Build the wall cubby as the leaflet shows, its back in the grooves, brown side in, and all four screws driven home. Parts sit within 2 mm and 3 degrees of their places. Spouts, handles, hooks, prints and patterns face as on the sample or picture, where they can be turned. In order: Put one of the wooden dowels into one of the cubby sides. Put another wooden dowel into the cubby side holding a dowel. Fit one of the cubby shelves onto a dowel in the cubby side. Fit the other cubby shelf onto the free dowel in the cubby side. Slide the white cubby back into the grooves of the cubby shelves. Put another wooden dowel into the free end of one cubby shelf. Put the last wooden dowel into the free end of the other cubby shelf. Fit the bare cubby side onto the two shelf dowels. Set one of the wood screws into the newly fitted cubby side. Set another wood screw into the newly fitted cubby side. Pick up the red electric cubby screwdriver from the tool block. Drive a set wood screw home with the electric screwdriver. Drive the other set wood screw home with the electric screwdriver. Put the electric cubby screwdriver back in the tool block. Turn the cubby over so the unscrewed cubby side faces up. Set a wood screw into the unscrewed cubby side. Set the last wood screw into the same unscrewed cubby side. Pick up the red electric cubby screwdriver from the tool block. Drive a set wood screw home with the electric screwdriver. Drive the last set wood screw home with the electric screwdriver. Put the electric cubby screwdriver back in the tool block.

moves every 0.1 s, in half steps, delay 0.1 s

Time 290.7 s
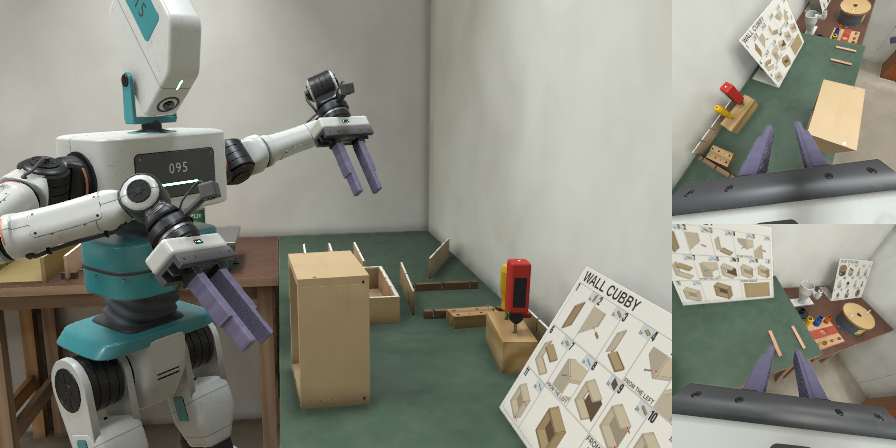C511 R475586465562568461459487410036e358558487 L518556600534582453420500440039e499527702

R499498562485448491500
R494496570484448486500
R492494576482450483500
R489490583480452480500
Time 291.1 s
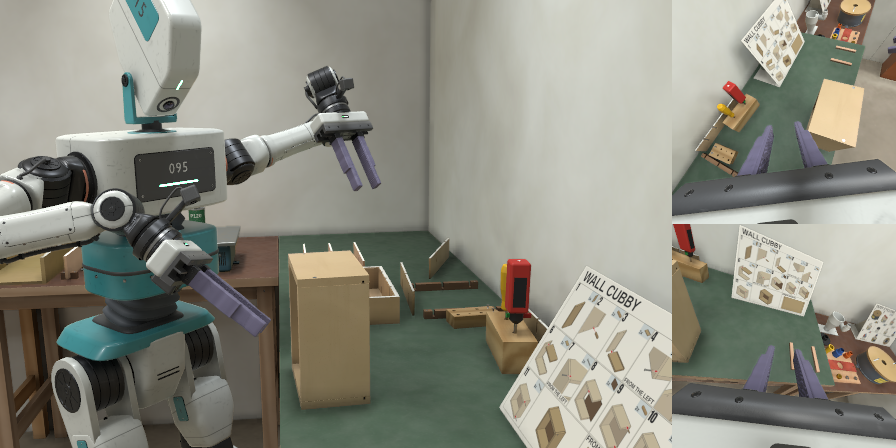C511 R475586480579559485500475403036e347557488 L518554602534582454420500440039e498527703

R488486590479454478500
R488486593475456476500
R487486596473460472500
R487484598471462469500
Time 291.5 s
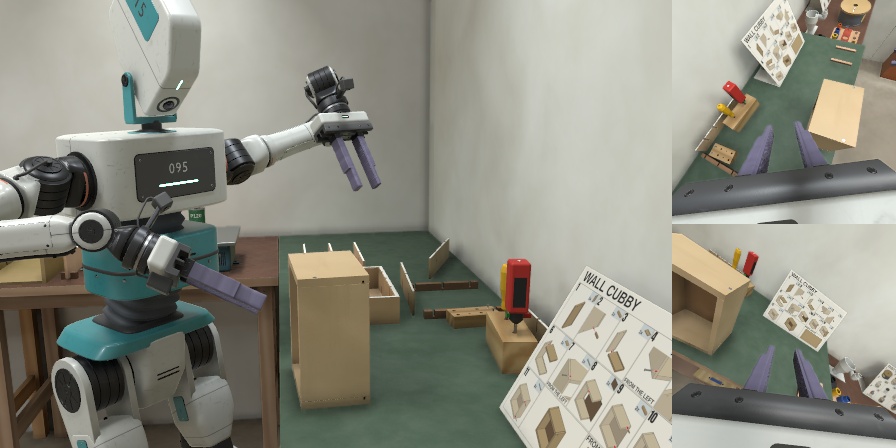C511 R472583499589544506527457414036e336556491 L518554602534582454420500440039e499527703

R488484600470464467500
R489488599468468468500
R494488599465472468500
R497492599462472467500
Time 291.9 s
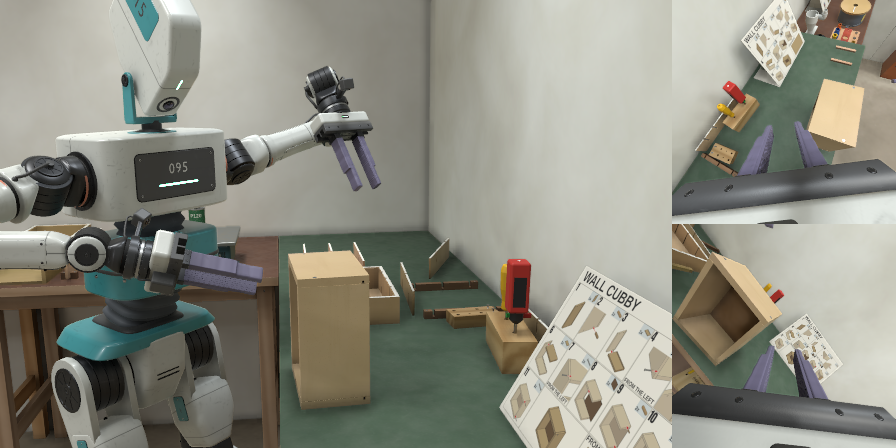C511 R469580520594525522533431435036e331556493 L518554602534582454420500440039e499527703

R499494600462474467500
R503500598464476469500
R508508595462478470500
R515516590460482471500
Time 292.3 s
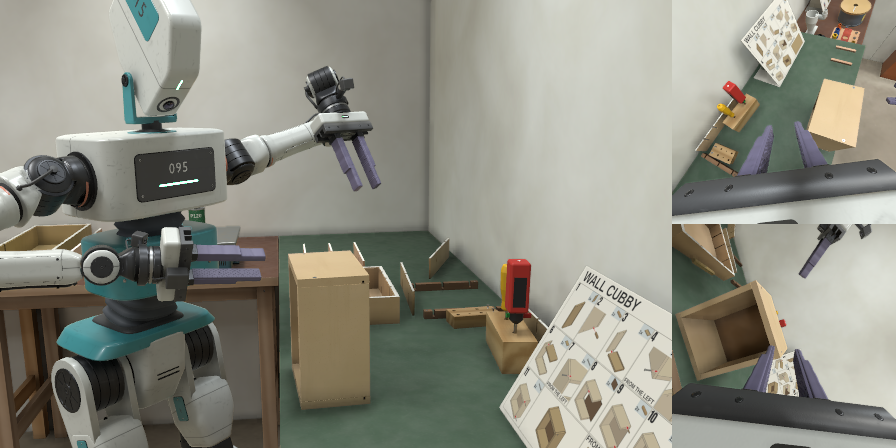C511 R468579542593509536523410464036e334566494 L518554602534582454420500440039e499527703

R517524584464484473500
R518528569470486479500
R517528553476490484500
R512522537485494491500
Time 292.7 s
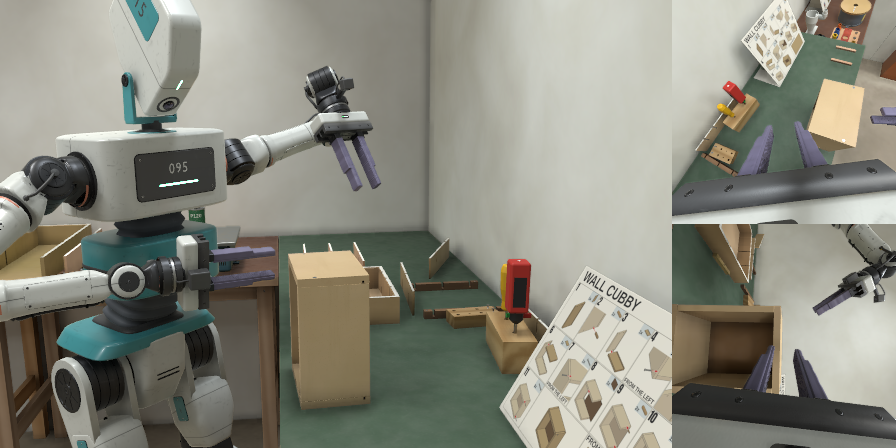C511 R471583560589501546506401492036e343581498 L518554602534582454420500440039e499527703

R508516523491496494500
R505508511496498498500
hold
hold
